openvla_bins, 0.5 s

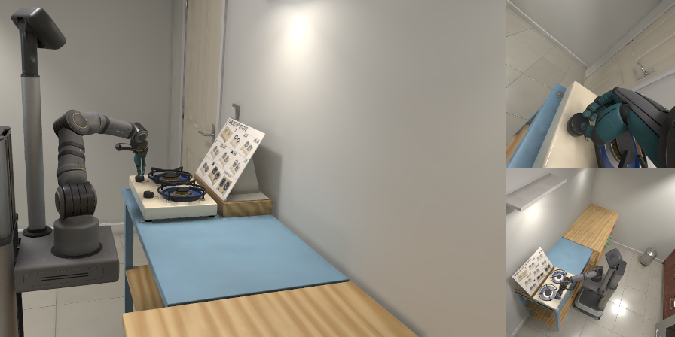R -474 19 1902, -6 97 23, -4 -23 97, 12, tips 12 29 101, 19 52 105, 3 56 105. Base. Camera 605, 7 -97 -24

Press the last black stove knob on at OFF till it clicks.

128 128 128 128 128 128 0 131 150 119 127 113 121 128 119 124 128 128 128
